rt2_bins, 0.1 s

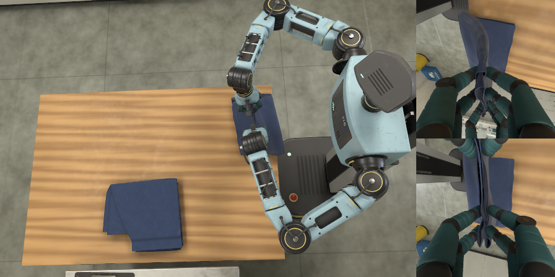R 394 -112 1027, -22 6 -97, 97 8 -21, 1, tips 18 -7 132, 19 10 131, -19 7 132, -19 -10 133. L 383 0 1027, -13 -43 -90, 98 9 -18, 1, tips 18 5 132, 19 -13 133, -19 -12 133, -19 6 131. Base. Camera 508 443 2420, 4 -30 -95, -100 3 -5

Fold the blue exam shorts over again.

0 118 127 132 128 125 128 255 128 128 128 128 128 128 128 128 128 128 128 128 118 127 133 128 126 128 255 128 128 128 128 128 128 128 128 128 128 128 128 128 128 128
